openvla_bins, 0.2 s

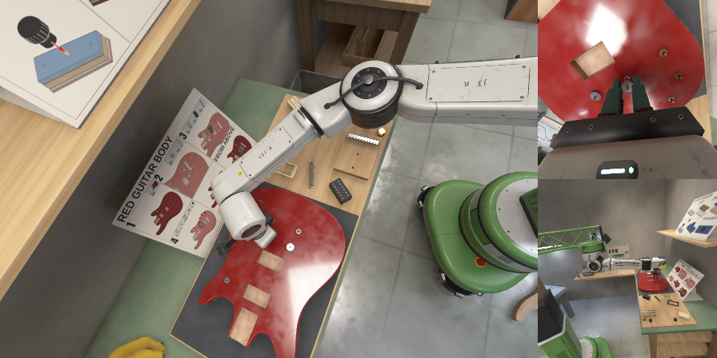R -13 157 741, 18 36 92, -72 -58 37, 20. Base. Camera 1678, -18 -35 -92

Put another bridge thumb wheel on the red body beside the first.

129 129 129 128 128 128 1 128 128 128
